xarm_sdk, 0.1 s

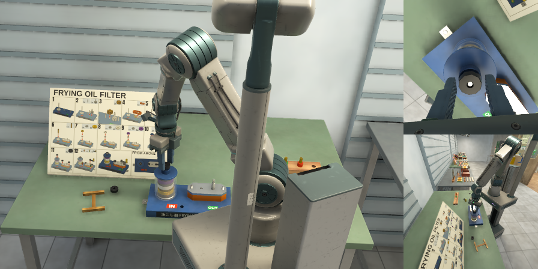R 435 137 162, 0 -1 -100, 53 -85 0, 36. Base. Camera -713 564 1060, 76 -37 -54, -41 -91 4
arm.set_servo_cartesian([434.9, 136.8, 162.4, 179.8, 0.3, 32.1])
arm.set_gripper_position(278)
base.move(0.0, 0.0, 0.0)

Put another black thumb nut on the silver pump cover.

arm.set_servo_cartesian([435.5, 137.8, 174.3, 179.8, 0.3, 35.1])
base.move(-0.1, 0.0, 0.0)
